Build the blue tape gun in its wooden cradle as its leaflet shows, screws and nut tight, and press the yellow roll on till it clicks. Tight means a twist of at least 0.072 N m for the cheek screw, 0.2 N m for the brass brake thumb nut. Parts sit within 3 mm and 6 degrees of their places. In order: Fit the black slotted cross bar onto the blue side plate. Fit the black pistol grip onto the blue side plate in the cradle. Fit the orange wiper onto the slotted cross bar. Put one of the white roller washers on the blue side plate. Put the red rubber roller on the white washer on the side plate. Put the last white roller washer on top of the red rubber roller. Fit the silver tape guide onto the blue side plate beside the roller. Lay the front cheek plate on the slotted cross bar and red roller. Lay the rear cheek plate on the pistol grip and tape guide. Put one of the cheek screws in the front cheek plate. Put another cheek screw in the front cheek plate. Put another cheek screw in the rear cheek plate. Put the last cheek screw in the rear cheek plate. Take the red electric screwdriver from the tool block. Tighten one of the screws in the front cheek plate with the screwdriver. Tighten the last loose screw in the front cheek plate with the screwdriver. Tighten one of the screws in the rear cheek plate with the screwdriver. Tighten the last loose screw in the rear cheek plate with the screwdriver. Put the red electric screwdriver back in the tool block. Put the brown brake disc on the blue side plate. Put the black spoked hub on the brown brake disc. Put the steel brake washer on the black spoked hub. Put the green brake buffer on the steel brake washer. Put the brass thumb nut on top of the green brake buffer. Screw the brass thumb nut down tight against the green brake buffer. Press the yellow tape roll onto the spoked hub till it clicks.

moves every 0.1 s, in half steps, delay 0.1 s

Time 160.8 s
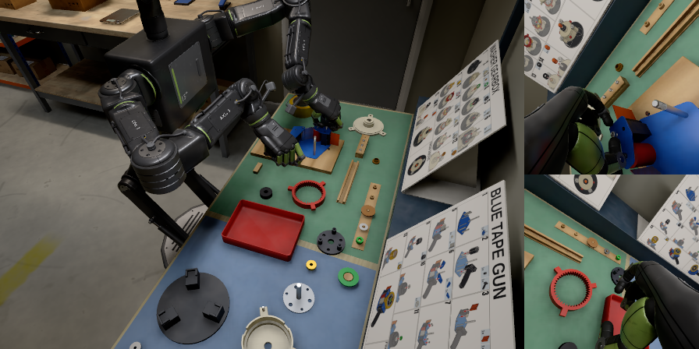C544 R505663426500600500584500446027t516518607i516576608m506543574r490540566l479539559e442614375 L545683488510596525408499540009t518471607i519437608m506457568r490459560l478460554e522603555

L499482501r500500502l501502503
L499468501m500500502r500500502
L497462500r500500502l500500502
L497464500m500500501r500500502e494478502
L499476501r500500502
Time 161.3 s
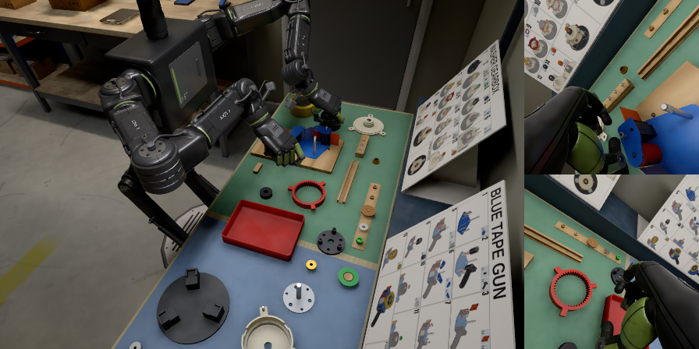C544 R505663427500600500584500446027t516518607i516576608m506543574r490540566l479539559e442614375 L545678488510596525408499540010t518471607i518436608m506457574r490459563l479462558e521600557

Ll501499501
Lr500501501
Lr500501501
hold
hold
L514488498i500499500
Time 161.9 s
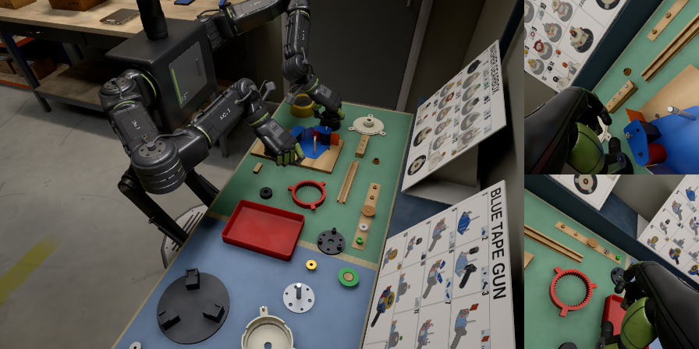C544 R505663426500600500584500446027t516518607i516576608m506543574r490540566l479539559e442615375 L545675488510596525408499540010t518471607i518436608m506457574r490460566l479461560e521598557

L533480495
L559482491499500499500
L579490489e504506486
L591498488e505510479
L593504487e507516472
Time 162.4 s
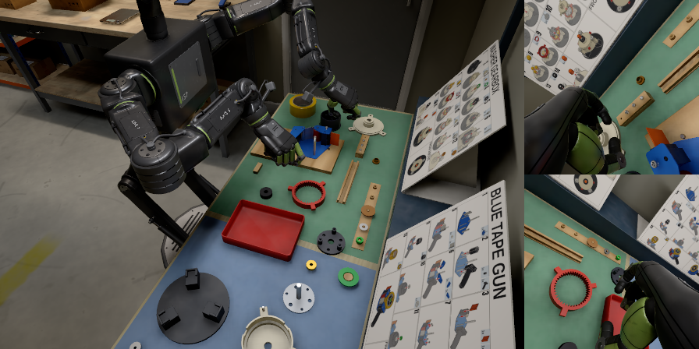C544 R505663427500600500584500446027t516518607i516576608m506543574r490540566l479539559e442614375 L560672486510596525408499540010t518471607i518435608m506457574r490460566l479461560e521598556

L581520489e509524468
L564538491500500497500
L539552495
L514556498
L500550500
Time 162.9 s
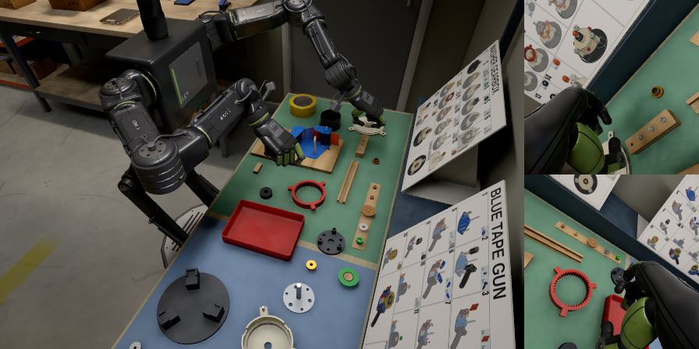C544 R505663426500600500584500446027t516518607i516576608m506543574r490540566l479539559e442614375 L577682484510596525408499540010t518471607i518435608m506457574r490460566l479461560e523605548

L496540501
L499522501
hold
hold
hold
L496514504
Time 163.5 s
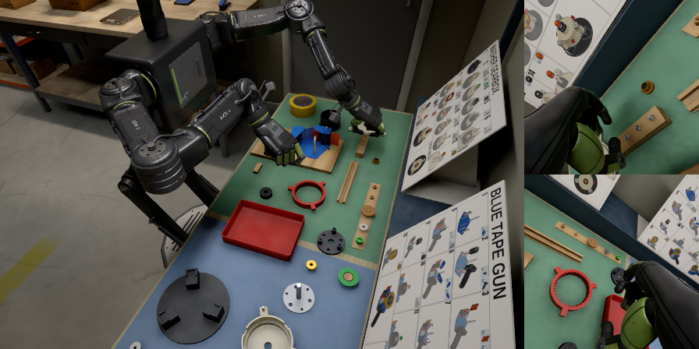C544 R505663426500600500584500446027t516518607i516576608m506543574r490540566l479539559e442614375 L578689483511596525408500540010t518471607i518435608m506457574r490460566l479461560e524610547

L494532505
L494534505
L497524503e500510492
L499512501
hold
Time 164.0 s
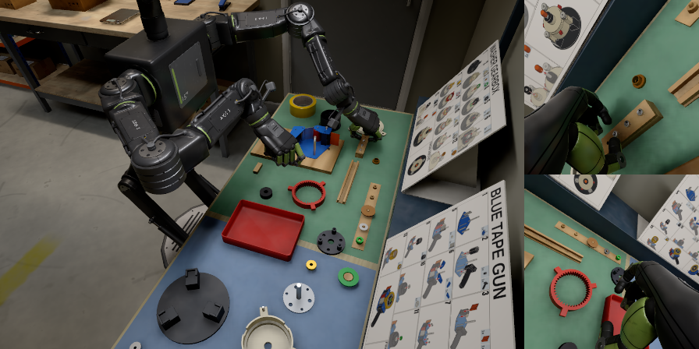C544 R505663426500600500584500446027t516518607i516576608m506543574r490540566l479539559e442614375 L577696484511596525408500540010t518471607i518435608m506457574r490460566l479461560e524614546

hold
Lt499495500i500505500
hold
Li501505500
Li500505500
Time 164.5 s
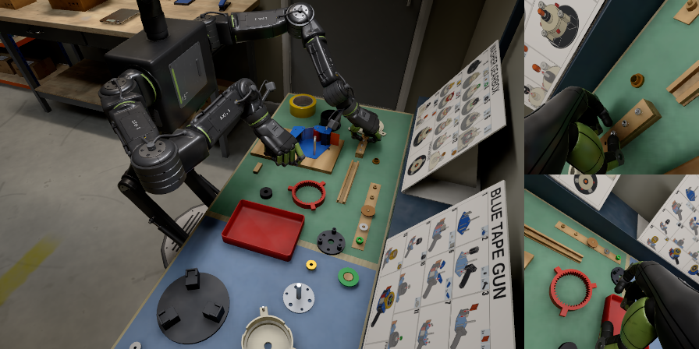C544 R505663426500600500584500446027t516518607i516576608m506543574r490540566l479539559e442614375 L577696484511596525408500540004t517467607i518439608m506457574r490460566l479461560e524614546

Li500505500
Lt501499500i501505500
Lt501497500i501505500
Li500505500
Lt500501499i500501499
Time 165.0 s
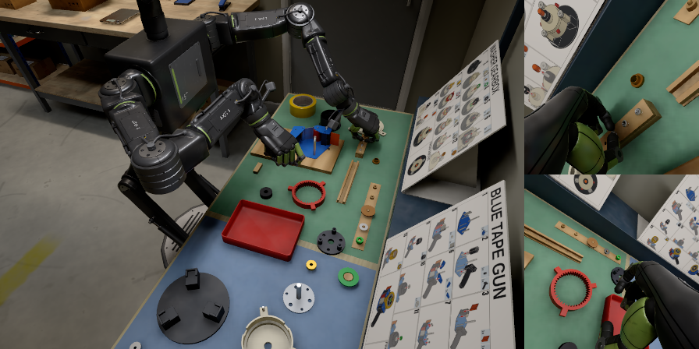C544 R505663426500600500584500446027t516518607i516576608m506543574r490540566l479539559e442614375 L577696484511596525408500540000t518465607i519445609m506457574r490460566l479461560e524614546

Lt500498498i500503498m500500499r500500499l500500499
Lt500496497i501504497m500500497r500500497l500500497
Lt500496498
Lt500495498m500500497r500500497l501500497
Lm500500497r500500497
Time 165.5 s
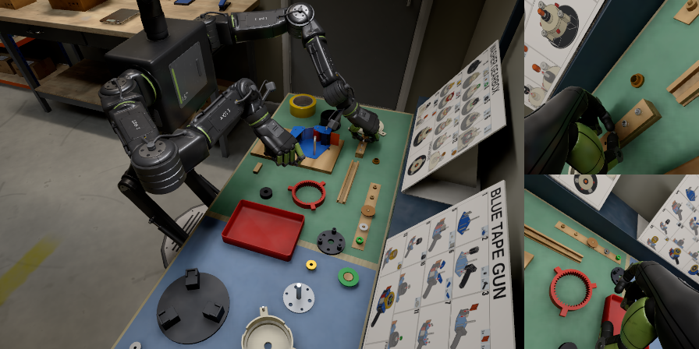C544 R505663426500600500584500446027t516518607i516576608m506543574r490540566l479539559e442614375 L577696484511596525408500540000t518465607i519446608m506457571r490460563l479461557e524614546

Lm500500497l501499498
L497496500m500500497r500500497l500499498
L497488500
L499476501m500500497r500499498l500499498
L497464503
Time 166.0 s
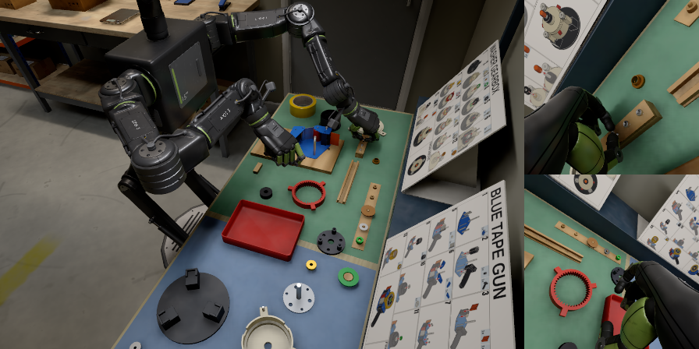C544 R505663426500600500584500446027t516518607i516576608m506543574r490540566l479539559e442614375 L577695484511596525408500540000t518465607i519446608m507457567r490460559l479460554e524613546

L497460503
L499472501m500499499r500499499
hold
hold
hold
L499474501
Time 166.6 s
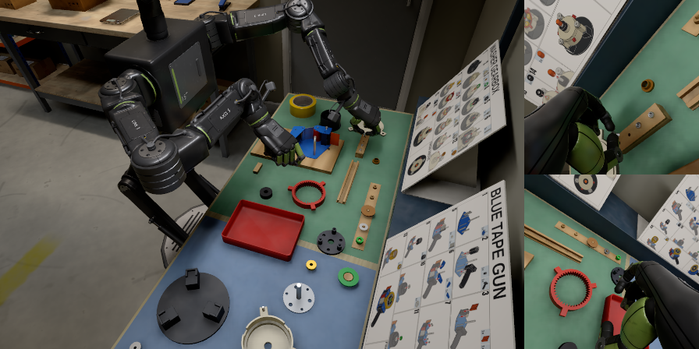C544 R505663426500600500584500446027t516518607i516576608m506543574r490540566l479539559e442614375 L577689484511596525408500540000t518465607i519446608m507456564r490458558l479459553e524610548

L496446501
L483424502e492454512
L463420503
L433440503
L406468503
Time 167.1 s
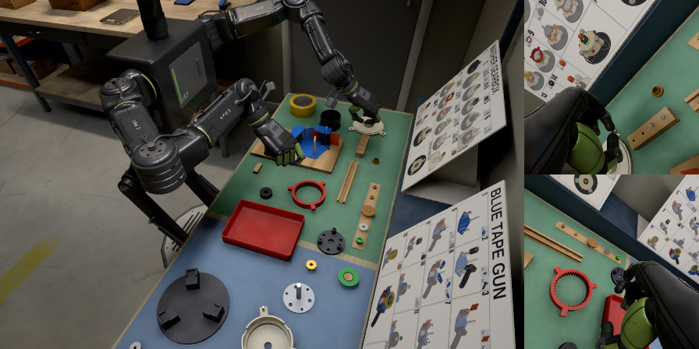C544 R505663427500600500584500446027t516518607i516576608m506543574r490540566l479539559e442614375 L573675484511596525408501540000t517465607i519446608m507456564r490458558l479459552e522601551

L398488502e494480511
L402498501e496484501
L415508501e499494493
L431518500e502502490
L456530502e505512488
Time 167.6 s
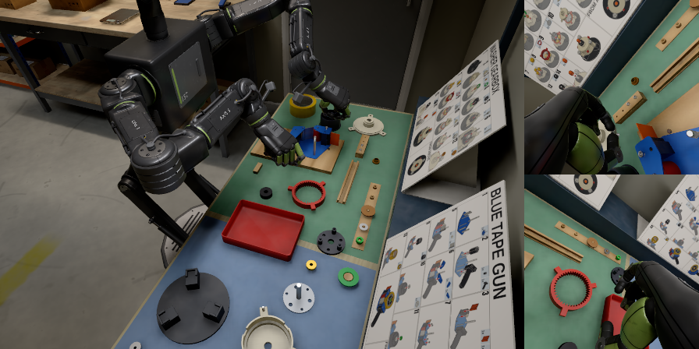C544 R505663426500600500584500446027t516518607i516576608m506543574r490540566l479539559e442615375 L547672484512596524408501540000t517465607i519446608m507456564r490458558l479459552e521596554

L480534502e506518489
L493522501e505512493
hold
hold
hold
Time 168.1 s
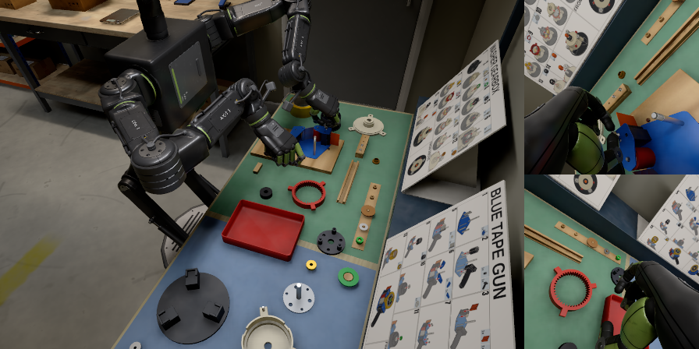C544 R505663426500600500584500446027t516518607i516576608m506543574r490540566l479539559e442614375 L543678484511596525408500540000t517465607i519446608m507456564r490458558l479459552e522599552

L499504501
L500508500
L500510500
L500510500
L499510501
L497506500
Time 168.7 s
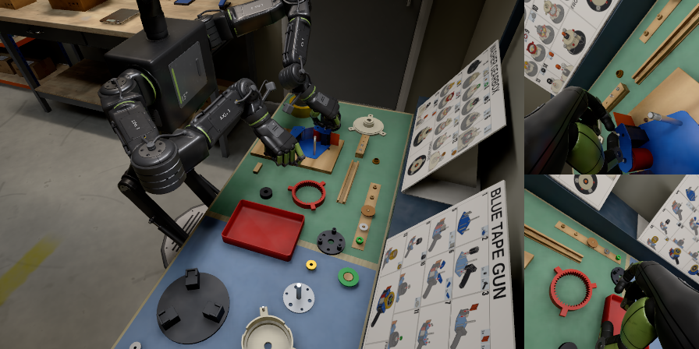C544 R505663426500600500584500446027t516518607i516576608m506543574r490540566l479539559e442614375 L543680484511596525408500540000t517465607i519446608m507456564r490458558l479459552e522600551

L497502500
L499500501
L499500501
hold
hold
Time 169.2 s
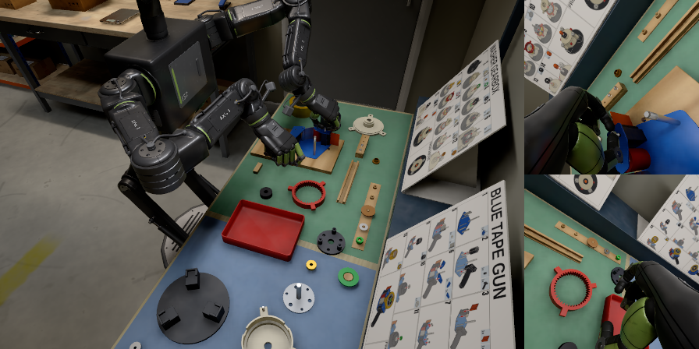C544 R505663426500600500584500446027t516518607i516576608m506543574r490540566l479539559e442614375 L543682484511596525408500540000t517465607i519446608m507456564r490458558l479459552e522601551

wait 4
L497498503
hold
hold
hold
L499500501
L499502501
L499502501
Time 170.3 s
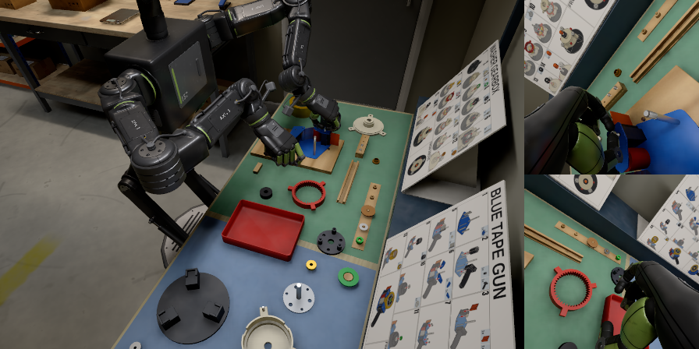C544 R505663426500600500584500446027t516518607i516576608m506543574r490540566l479539559e442614375 L543682484511596525408500540000t517465607i519446608m507456564r490458558l479459552e522601551

L499502501
hold
hold
hold
L499500501
